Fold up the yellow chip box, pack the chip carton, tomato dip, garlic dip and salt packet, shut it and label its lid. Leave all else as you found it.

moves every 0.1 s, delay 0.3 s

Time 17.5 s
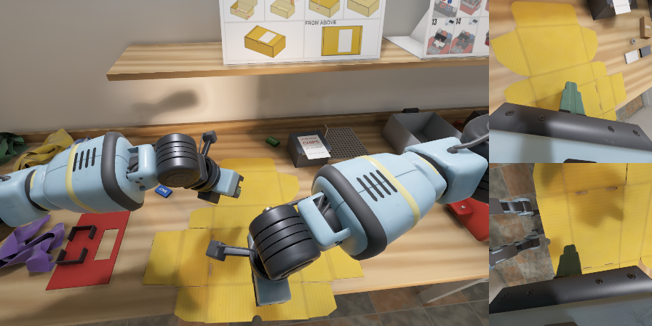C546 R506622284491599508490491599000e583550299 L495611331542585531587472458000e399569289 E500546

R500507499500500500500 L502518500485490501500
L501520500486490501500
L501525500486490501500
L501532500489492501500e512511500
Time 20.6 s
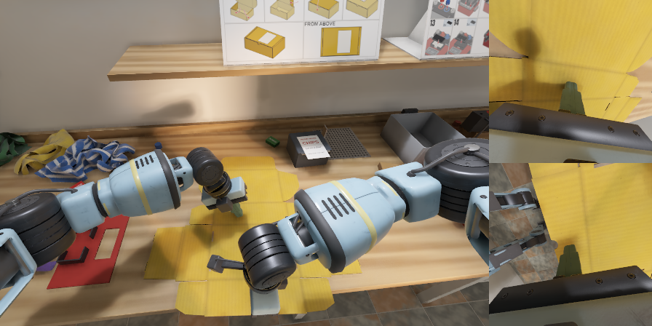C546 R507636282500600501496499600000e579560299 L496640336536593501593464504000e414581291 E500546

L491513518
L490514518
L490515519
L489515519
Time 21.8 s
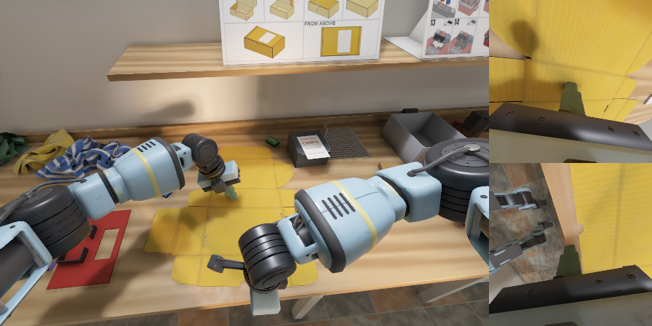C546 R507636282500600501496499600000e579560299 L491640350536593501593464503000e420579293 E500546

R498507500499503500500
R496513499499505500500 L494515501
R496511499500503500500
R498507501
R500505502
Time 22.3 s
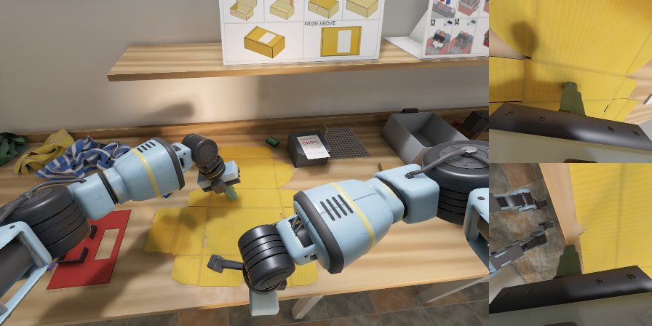C546 R507637282500600500498500600000e579561299 L491640350536593502593464503000e419579293 E500546

R500505501
R500503501
hold
hold
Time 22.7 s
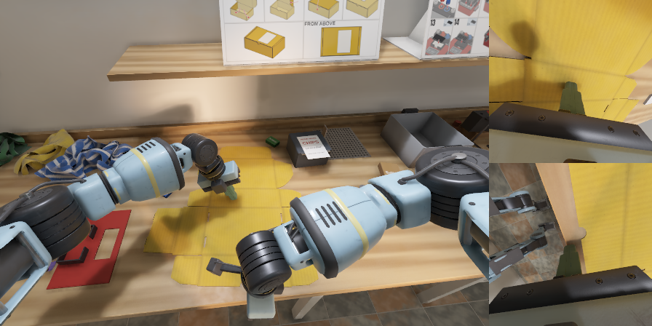C546 R506641281500600501500499600000e578564299 L491640350536593502593463503000e419579293 E500546

R500501502
R500500504
R500500507
R499500507
R499500507
R500500507
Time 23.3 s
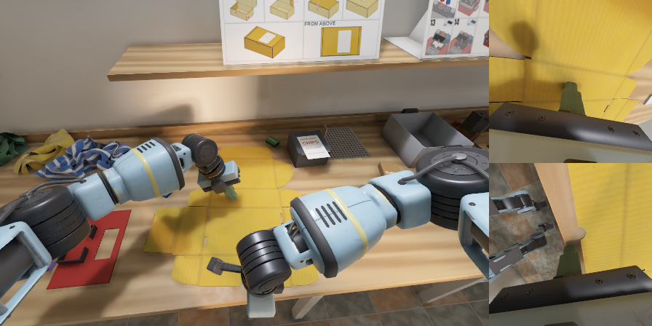C546 R506641282500600501500499600000e578564299 L491640350537593502593463503000e419579293 E500546

R500500507
R499501507
R499501508
R499501508
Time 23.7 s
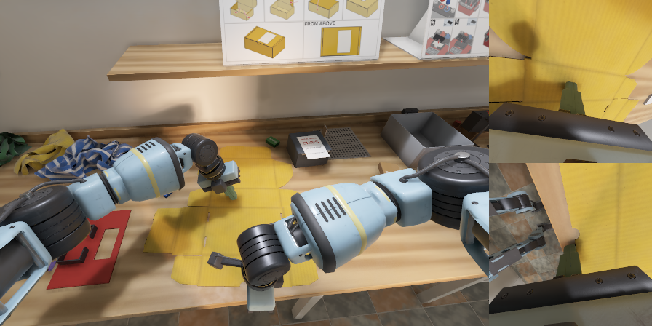C546 R506641284500600501500499600000e578563299 L491640350536593502593463503000e419579293 E500546

hold
L496516499
hold
hold
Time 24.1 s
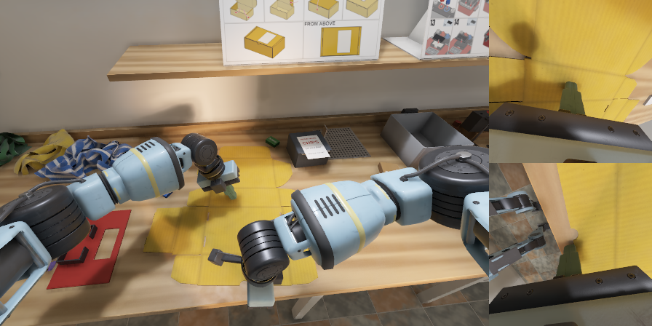C546 R506641285500600499500501600000e578563299 L491640350536593502593464504000e419579293 E500546

R499501507
hold
hold
R499501508
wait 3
R499498508
R499494508
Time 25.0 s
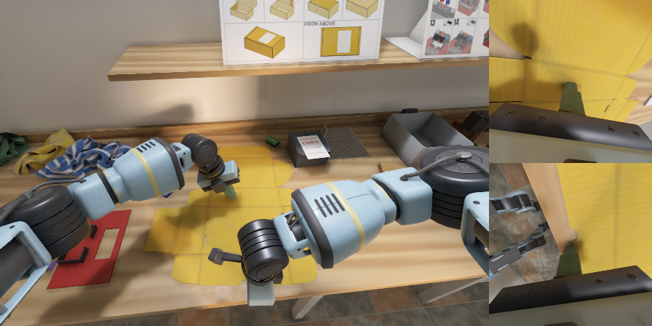C546 R506641286500600499500501600000e579563299 L491640351536593503593464504000e419579293 E500546

R499490508
R499488509
R499486511
R499485513
R499485516
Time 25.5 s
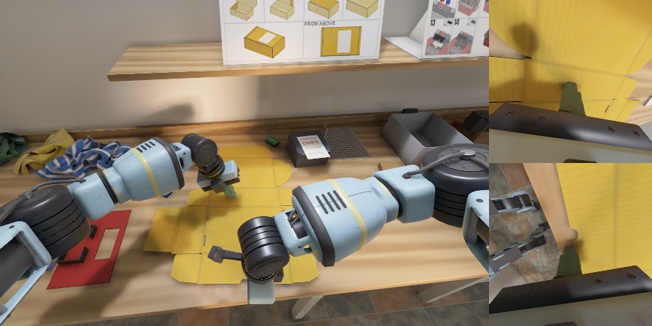C546 R506639286500600499500501600000e579562299 L491640351536593503593464504000e419579293 E500546

R498486519
R498487522 L497517496
R498488525
R499493532
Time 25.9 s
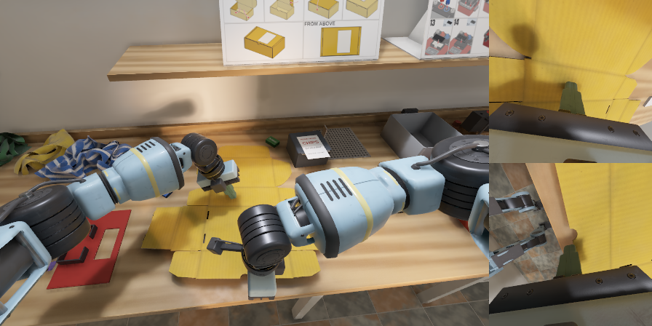C546 R507632287500600498500502600000e580558299 L491640351536593504593464504000e419579293 E500546

R499498532
R499502535
R499508537502501500500e498499501 L498518494
R499511533e496501501
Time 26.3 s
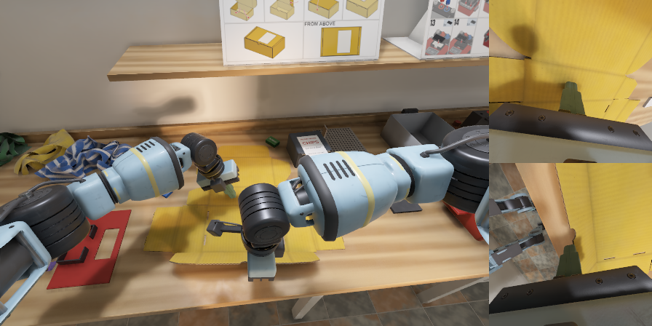C546 R506627294500600498500502600000e581554300 L490640352536593504593464504000e419579293 E500546

R500507529
R500512525 L498517494
R501514523
R501510515
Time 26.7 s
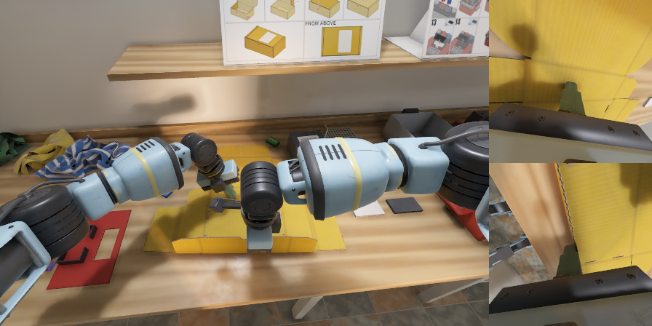C546 R506627307500600500501500600000e580553300 L491640351536593504593464504000e419579293 E500546

hold
L498517494
hold
hold
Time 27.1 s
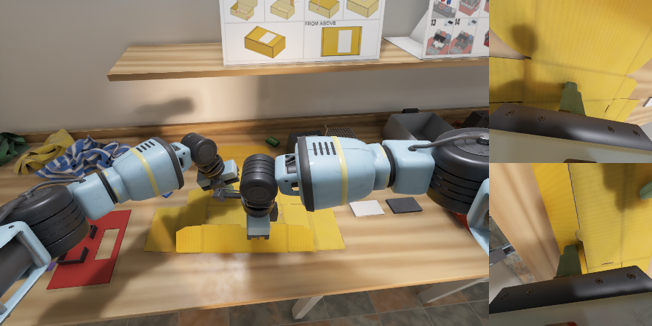C546 R506631314500600499500501600000e579556300 L491640351536593504593464504000e419579293 E500546

hold
R503493491504507500500
R506486477507513500500
R508490470508516501500
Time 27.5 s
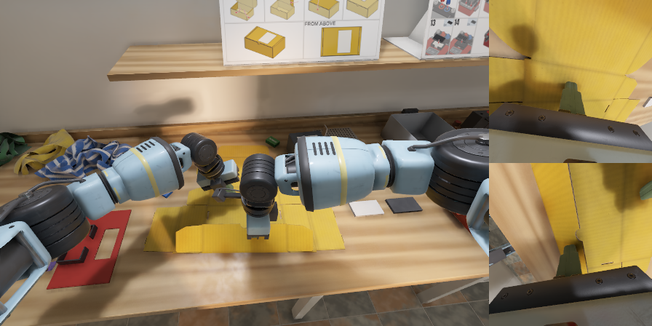C546 R506631315499600499500501600000e579556300 L491640352536593504593464504000e419579293 E500546

R510498471509516502500e511498497
R512503476508516502500e510500497
R513504481506517502500
R517507487505517503500
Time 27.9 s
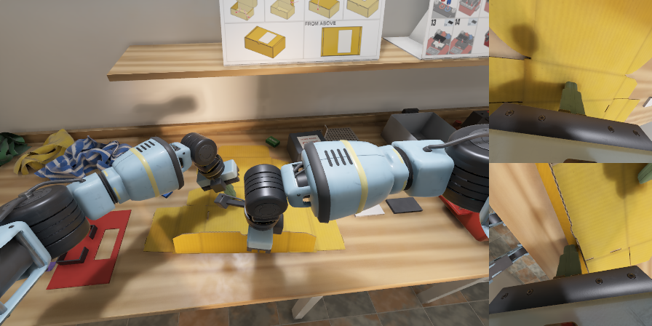C546 R508627306499600508516493598000e583554299 L490640351536593504593464504000e419579293 E500546

R520508492504517504500
R523509496503517504500
R523510498503517503500
R523510498503517503500
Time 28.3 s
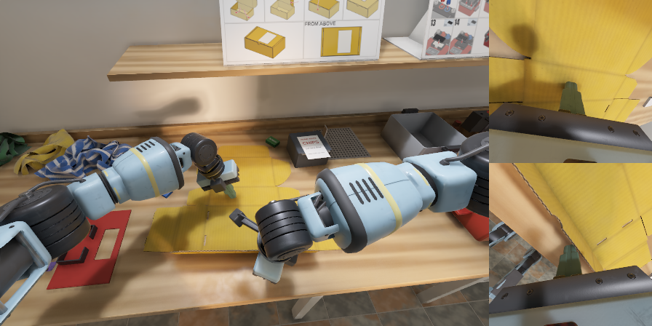C546 R514629297499598519541483590000e589556297 L491640351536593504593464504000e419579293 E500546

R523509499503517504500e523507487
R524509499504517504500e523507486
R524509500503517504500e523508485
R521509509502516504500e521506485
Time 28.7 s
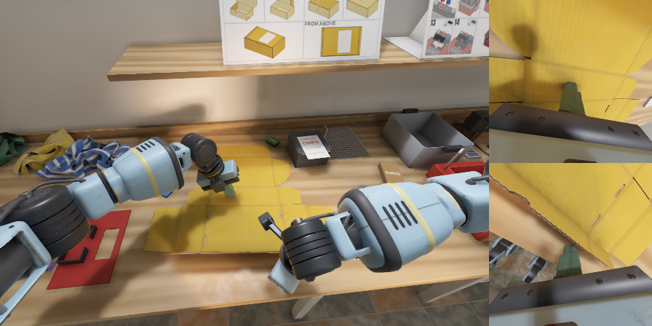C546 R524633296499597524564482575000e599561292 L490640351536593504593464504000e419579293 E500546

R518507519502515504500e518502487
R513504524501514506500e515499489
R508503525499513508500
R503501524499512510500
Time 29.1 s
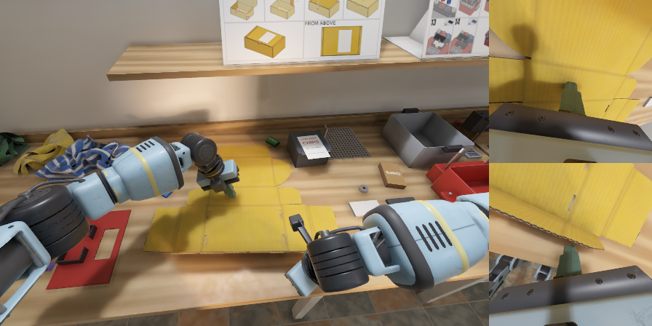C546 R534636295500596528580483558000e609563285 L490640351536593504593464504000e419579293 E500546

R499501522499512512500
R495501519496511512500
R491501518493511512500
R488501517491511510500
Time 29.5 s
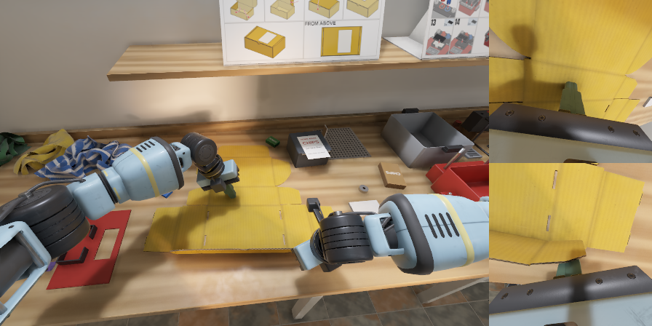C546 R539638307494595529593494537000e615563281 L490640351536593504593464504000e419579293 E500546

R485501514489510507500
R482501511487510504500
R479501509486510502500e478500517
R474501503487508501500e474501518
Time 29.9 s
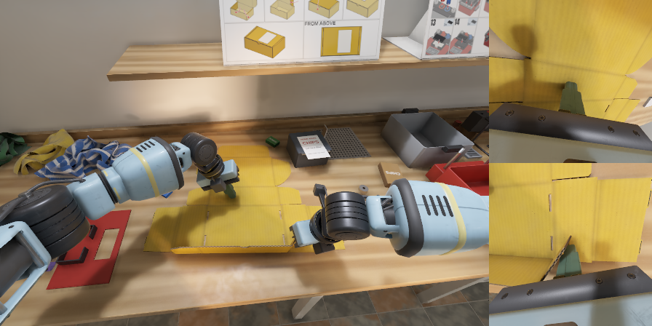C546 R535638314482596522597513520000e615565280 L490640351536593504593464504000e419579293 E500546

R470501496489505501500e474504515
R470500488494503501500
R475500483
R486500488
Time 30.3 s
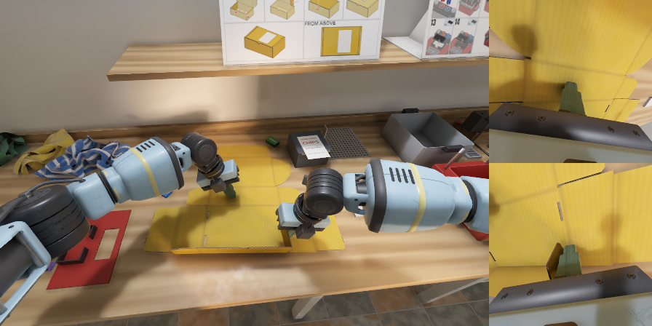C546 R526638317480598505598520503000e606565286 L490640351536593504593464504000e419579293 E500546

R495500496
hold
R500501500
R503501502
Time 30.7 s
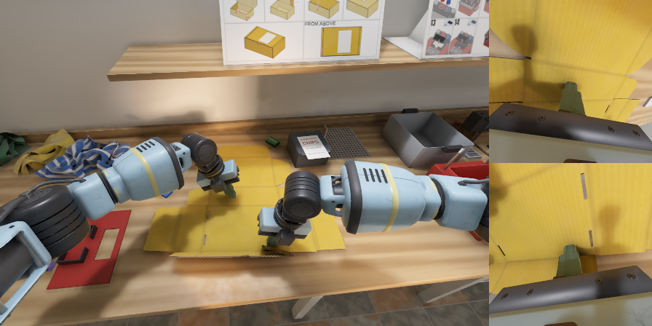C546 R516638312480598501598520499000e599567290 L490640351536593504593464504000e419579293 E500546

R516500511
R530500519
R534500514505501500500
R532500508510502499500e527493485
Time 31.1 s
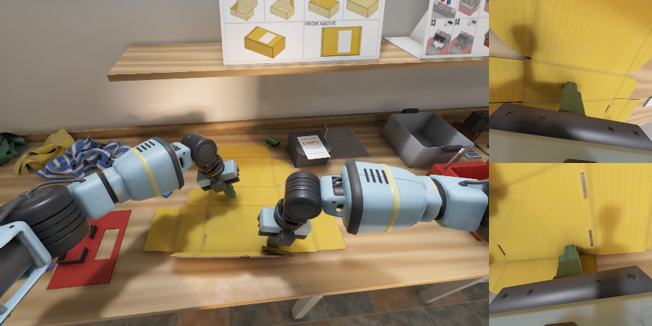C546 R517638312479598501598521499000e599567290 L491640351536593504593464504000e419579293 E500546

R530500519506501496500e514490494
R529498536499500492500
R529497544495500490500
R528497543494499490500
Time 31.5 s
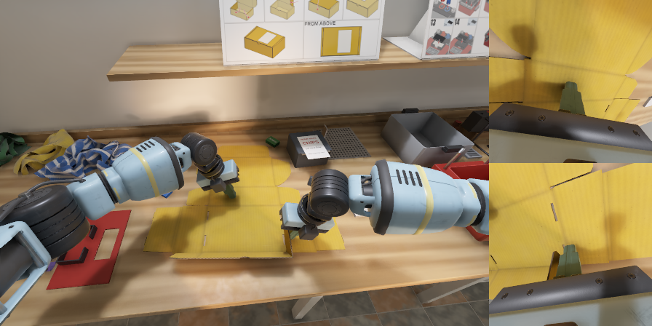C546 R531638318481598510598520499000e609565284 L490640351536593504593464504000e419579293 E500546

R527499541495499491500
R522501539496500492500
R513508532498500495500
R505514523
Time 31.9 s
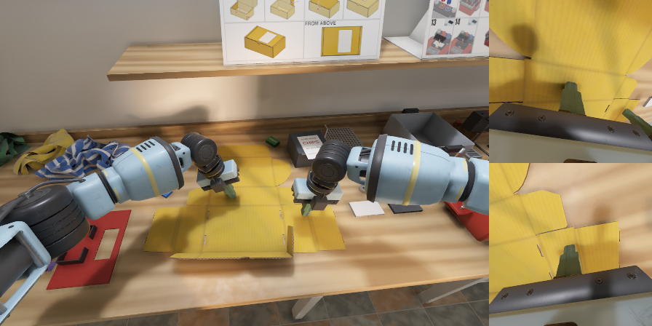C546 R544636336494600503600506499000e606561287 L491640351536593504593464504000e419579293 E500546

R502514512500500499500
R500508504
R500506501e498499501
R500507500
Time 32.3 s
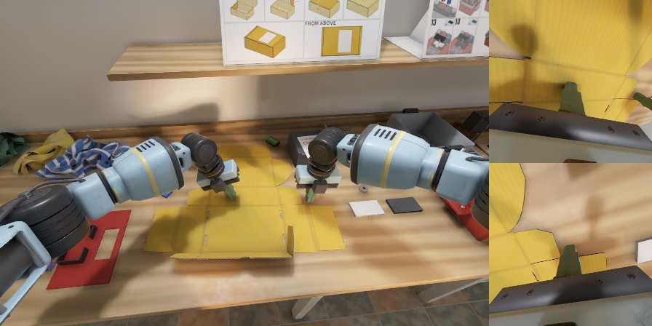C546 R549640348500600500600500499000e598562292 L491640351536593504593464504000e419579293 E500546

hold
hold
R499506500
R499502500
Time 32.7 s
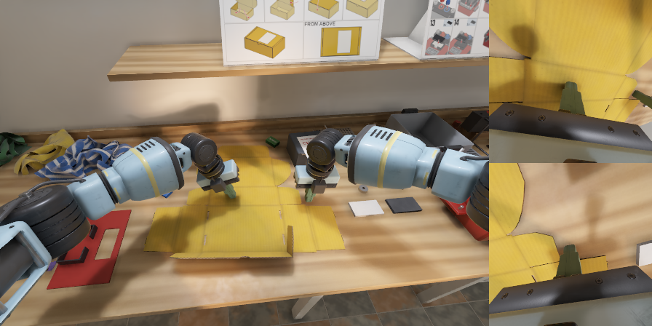C546 R549640349500600501600500499000e596563293 L490640352536593504593464504000e419579293 E500546

R498500500
R496500500
R495500501 L498516494
R495501501
R495501501
R496501501
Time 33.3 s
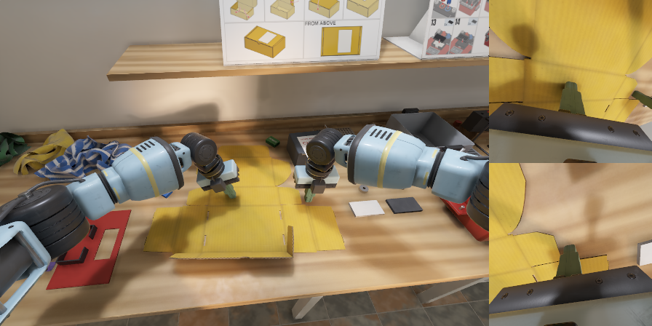C546 R548640348500600500600500499000e596562293 L490640351536593504593464504000e419579293 E500546

R497501501
R498501500
hold
R499501501
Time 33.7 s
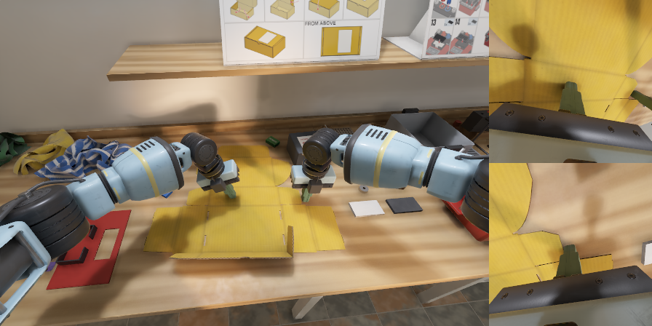C546 R546640349500600500600500499000e595563293 L490640351536593504593464504000e419579293 E500546

hold
hold
hold
hold
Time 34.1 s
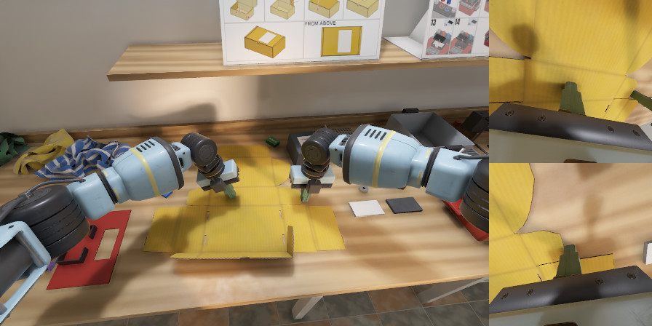C546 R546640348500600500600500499000e594563293 L490640351536593504593464504000e419579293 E500546

R498501500
hold
R496501500
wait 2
R496497500
R496493500
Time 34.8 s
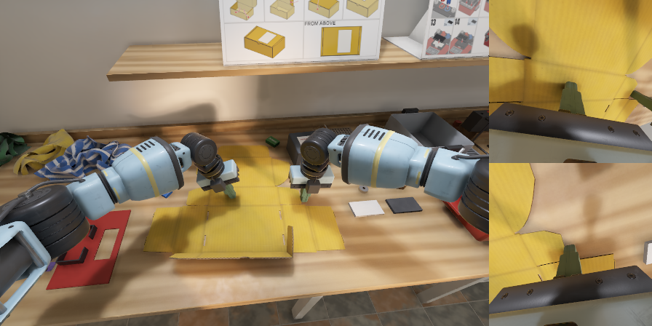C546 R545640348501600500600499499000e594563293 L490640351536593504593464504000e419579293 E500546

R495490501
R494489501
R493487501
R491486501
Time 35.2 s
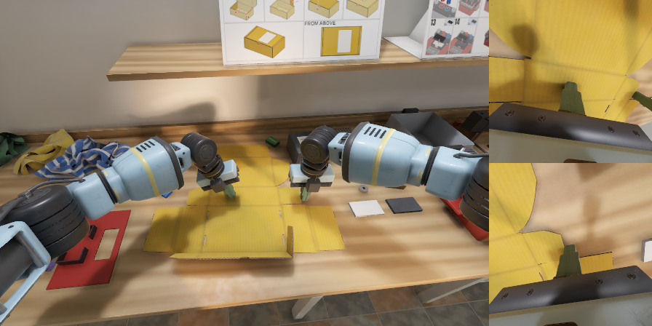C546 R545638348501600500600499499000e594562294 L490640351536593504593464504000e419579293 E500546

R489487501
R488488501
R486489501
R485490501
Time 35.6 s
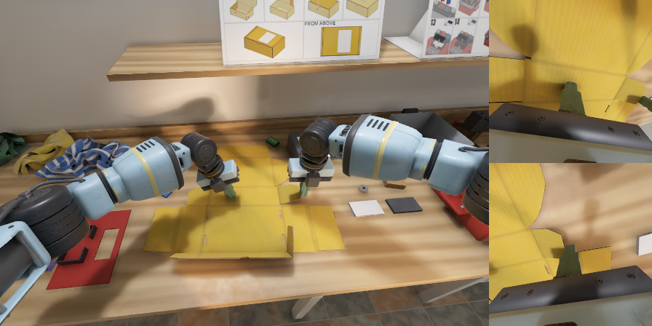C546 R543632348501600500600499499000e594560294 L490640351536593504593464504000e419579293 E500546

R483492501
R481494501
R481495501
R482496501e488495505
